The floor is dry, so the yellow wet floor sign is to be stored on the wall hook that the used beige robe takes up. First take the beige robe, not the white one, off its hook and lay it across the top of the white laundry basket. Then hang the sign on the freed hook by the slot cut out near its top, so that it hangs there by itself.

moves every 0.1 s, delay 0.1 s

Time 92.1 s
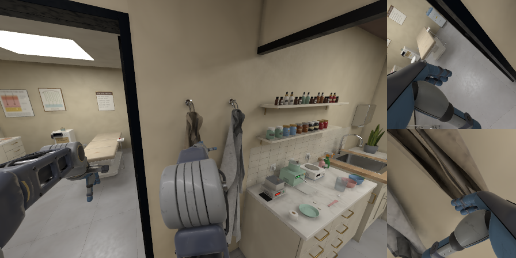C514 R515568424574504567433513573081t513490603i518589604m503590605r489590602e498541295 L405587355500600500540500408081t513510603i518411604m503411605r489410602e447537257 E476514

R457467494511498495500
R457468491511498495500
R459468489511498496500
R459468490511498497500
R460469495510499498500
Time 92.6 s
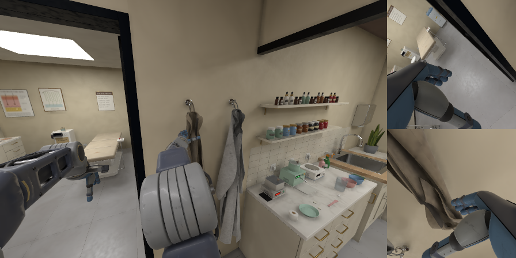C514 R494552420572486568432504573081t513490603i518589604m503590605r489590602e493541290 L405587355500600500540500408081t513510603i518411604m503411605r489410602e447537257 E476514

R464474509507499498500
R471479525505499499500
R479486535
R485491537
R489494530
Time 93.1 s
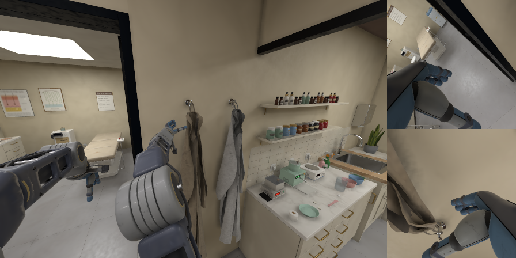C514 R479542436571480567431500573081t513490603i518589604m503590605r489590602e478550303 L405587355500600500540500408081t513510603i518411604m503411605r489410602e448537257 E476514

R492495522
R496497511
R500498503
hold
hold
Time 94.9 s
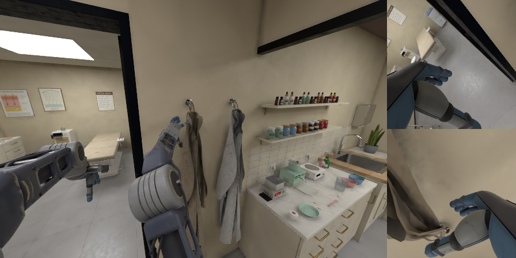C514 R488539446568474568429499571078t512495605i518586605m503586605r490586602e482555316 L405587355500600500540500408081t513510603i518411604m503411605r489410602e447537257 E476514

R521491517
R518493516
R515493513
R512494510
R507496505
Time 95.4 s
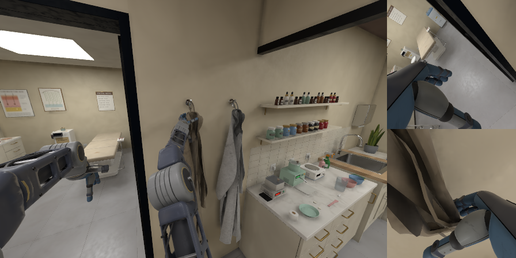C514 R498535456567473569428500570081t513493604i518588605m503586605r490586602e486560325 L405587355500600500540500408081t513510603i518411604m503411605r489410602e448537257 E476514

R505498501501500500500i500497501
Ri500496501
hold
Rt500501500i500498501m500499500r500499500
Rt500505500i500501500m500495500r500495500
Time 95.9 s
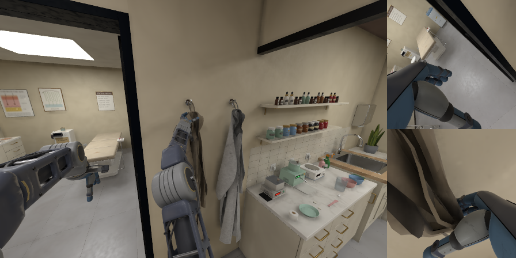C514 R499535456567472569428500570080t513493604i518586605m503586605r490586602e487560326 L405587355500600500540500408081t513510603i518411604m503411605r489410602e448537256 E476514

hold
Rt500505500m500495500r500495500
Rt500504500i500499500m500495500r500495500
Rt500505500i500499500m500495500r500495500
Rt500504500m500499500r500495500
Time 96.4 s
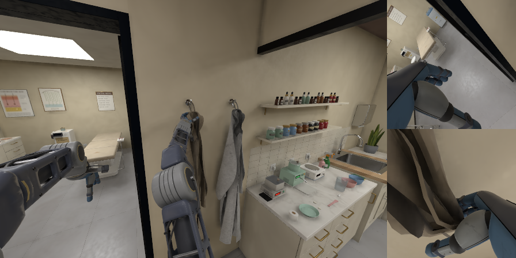C514 R499535456567472569428500570071t513500605i518588605m503579605r490579602e487560326 L405587355500600500540500408081t513510603i518411604m503411605r489410602e448537256 E476514

Rt500505500i500501500m500501500r500495500
Rt500505500r500501500
Rr500501500
Rt500504500
Rt500504500
Rt500504500
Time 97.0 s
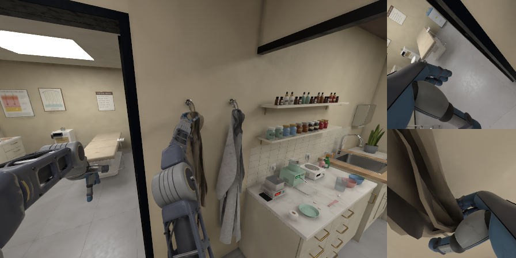C514 R499535456567472569428500570061t513510605i518587605m503579605r489578602e487560326 L405587355500600500540500408081t513510603i518411604m503411605r489410602e447537257 E476514

Rt500504500
hold
Rt500503500
Rt500503500
hold
Rt500502500
Rt500498500
Rt501511498i500492502m500496500r500498500
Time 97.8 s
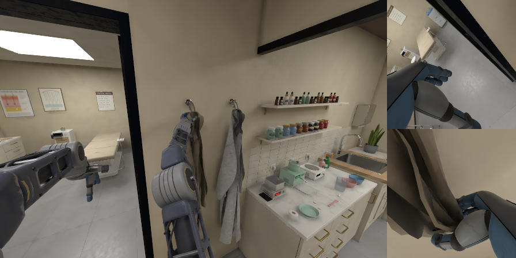C514 R499535456567472569428500570057t513514605i518587605m503579605r489578602e487560326 L405587355500600500540500408081t513510603i518411604m503411605r489410602e447537257 E476514

Rt502525494i499484504m500491500r500496500
Rt503533489i499479503m500489499r500495500
Rt503526491i499480502m500490499r500499500
Rt504527489i500479500m500486498r501493500
hold
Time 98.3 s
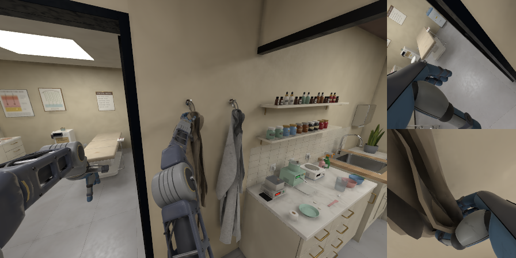C514 R499535456567472569428500570042t512522603i518577607m503576605r489576602e487560326 L405587355500600500540500408081t513510603i518411604m503411605r489410602e448537256 E476514

Rt504527489i500483500m500486498
Ri499486500m500486498r500493500
R502497496
R503494492
R504491490
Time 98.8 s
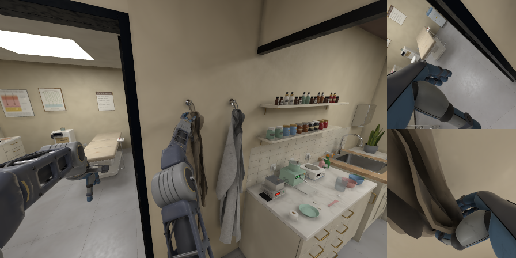C514 R499534455567473569428501570041t512523603i517577606m503576605r489576602e487559324 L405587355500600500540500408081t513510603i518411604m503411605r489410602e448537256 E476514

R505488489
R506484488
R505482489
R507478487
R508476485t505524491m498484498
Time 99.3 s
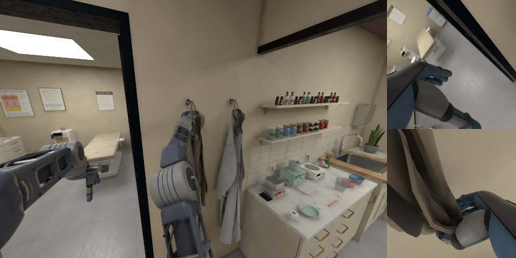C514 R500531452566473570428503569029t512535599i519576606m505577605r490575602e488557321 L405587355500600500540500408081t513510603i518411604m503411605r489410602e448537256 E476514

R512478481t504513495i498484501m498487499r500495500
R515479475
R518481467t503509496
R520483461
R521486456
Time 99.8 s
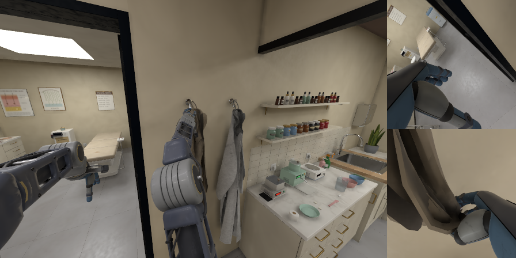C514 R505526441566474570428504570039t506543596i523593602m511596604r488579602e492549310 L405587354500600500540500408081t513510603i518411604m503411605r489410602e448536254 E476514

R501498497500500500500t507503499i495470504m493470499r502495500
R497501507i495467505r501494500
Rt508509496i494471503r500495500
R505496498t507509496r500497500 L500500501
R505496496t506506498 L500499500
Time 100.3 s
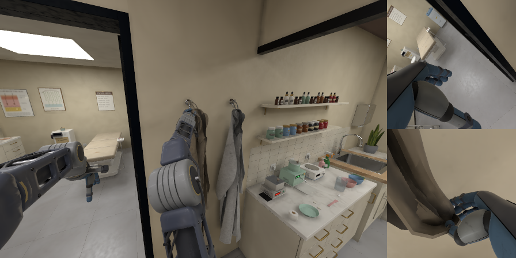C514 R504527444566475571428506569028t510541597i522582606m503580605r490571602e490550313 L405587355500600500540500408081t513510603i518411604m503411605r489410602e448537256 E476514

R504495496r500501500
Rt505507497i496480501r500503500
R503495497t504508496m501485499
R503495498t503510495i496478499m501482498r500495500
R502496498r500495500
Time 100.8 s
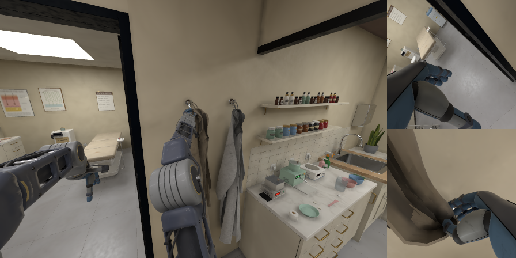C514 R503527445566474571428505569026t513539599i521577606m502576606r490571602e490551313 L405587355500600500540500408081t513510603i518411604m503411605r489410602e448537256 E476514

R502496498r500495500
R502496498r500497500
R502496498t503513493r500501500
R501497499r500502500
R500499503502500501500
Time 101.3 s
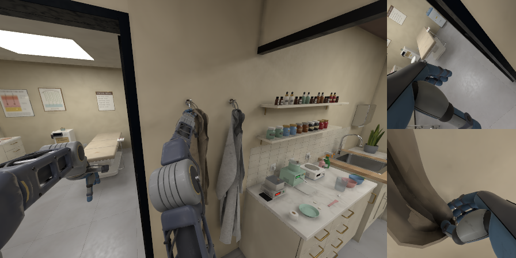C514 R503527445566474570428505569026t513536600i520575606m502574606r490569602e490551314 L405587355500600500540500408081t513510603i518411604m503411605r489410602e448537256 E476514

R498502509503500501500
R495506515503500501500r500498500
R494508519503501502500
R493508520503500502500t502521490
R493508520502500501500t501523489m502495499r500502500
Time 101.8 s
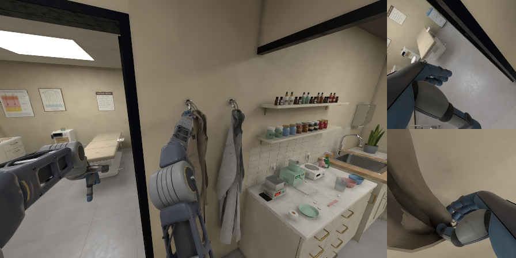C514 R500531453568472568429499570025t517525603i518564606m502562603r490568602e487558323 L405587355500600500540500408081t513510603i518411604m503411605r489410602e447537257 E476514

R496505515t500527488
Rt499528487
R498500505r500499500
R499499503r500497500
R501499499500500500500
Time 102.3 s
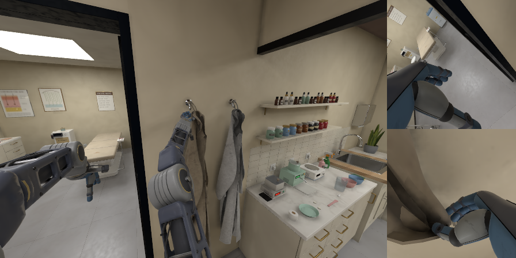C514 R499533456568472568429499570024t522526603i517564606m503560603r490569602e484562326 L405587355500600500540500408081t513510603i518411604m503411605r489410602e447537257 E476514

Rr500501500
hold
hold
hold
R501499498r500499500
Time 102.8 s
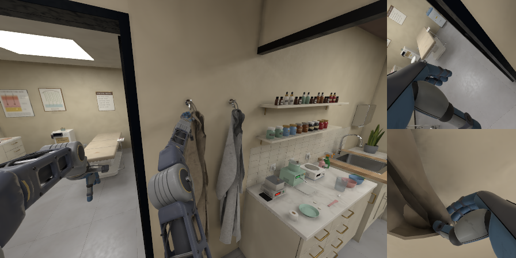C514 R499533456568472568429498571024t523528602i517567606m502563603r490569602e485561326 L405587355500600500540500408081t513510603i518411604m503411605r489410602e447537257 E476514

hold
hold
hold
R501499499500500500500t495523489r500501500
hold
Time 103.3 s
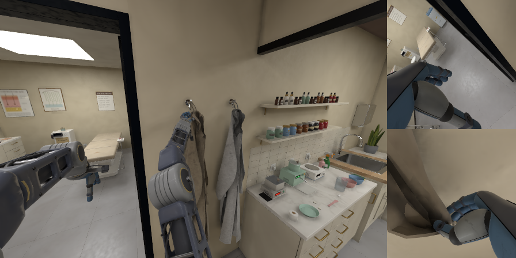C514 R499533455568472568429498570024t522529602i517568606m502564604r490568602e485561325 L405587355500600500540500408081t513510603i518411604m503411605r489410602e447537257 E476514

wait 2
Rr500499500
Rt495518492i500492499m501499500r499500500
Rt494498502i500501501m501507502r500506500
Rt492473504i500511500m501516502r500513500
Rt491465502i500513499m501519501r500513500
Rt490462499i500514498m501521501r500510500
